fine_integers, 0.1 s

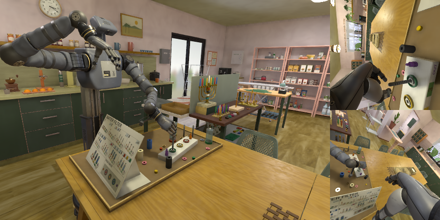R 446 -297 1324, 0 0 -100, 87 50 0, 96, tips 15 -12 123, 21 106 124, 4 106 125, -13 107 122, -28 104 102. L 637 31 919, 33 55 -76, -87 50 -2, 10, tips 15 -29 124, 15 -65 125, 7 -44 74, -10 -40 66, -22 -39 60. Base. Camera 1123 -863 1361, -50 82 -27, 85 53 3
44605,-29664,132444,15693,27202,-72,9600,1495,-1204,12306,2111,10565,12424,395,10632,12533,-1254,10668,12163,-2814,10435,10223,63665,3131,91860,-12559,21496,4380,1041,1493,-2877,12422,1508,-6460,12519,664,-4376,7388,-978,-4006,6571,-2168,-3890,5987,0,0,0

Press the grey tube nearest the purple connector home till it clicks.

44605,-29684,132441,15693,27199,-76,9600,1492,-1200,12307,2113,10562,12425,393,10631,12533,-1256,10666,12164,-2815,10434,10224,63739,3077,92891,-13324,22845,3577,986,1479,-2891,12421,1493,-6431,12511,652,-4397,7363,-982,-3996,6568,-2148,-3892,5994,0,0,0
